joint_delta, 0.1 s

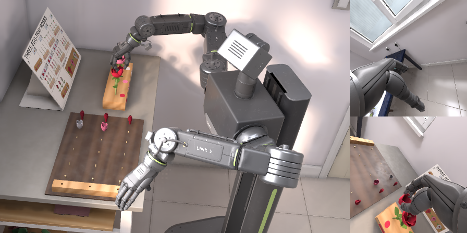R joints 79 116 -74 119 96 -56 2, 356 -489 238, 0 1 -100, 100 5 0, 19, tips 12 23 104, 20 55 105, 6 55 105, -8 36 48, -18 35 44. L joints -18 131 32 118 93 -65 74, 483 272 353, 0 0 -100, -94 -34 0, 81, tips 13 10 103, 18 -89 104, 3 -90 105, -11 -90 102, -24 -88 86. Torso joints 688. Base. Camera 726 1116 1402, -28 -71 -65, -95 29 10

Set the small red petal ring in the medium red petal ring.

R480496530468439479612485t500507498i499497499m500496499r500500500l500500500 B500500500
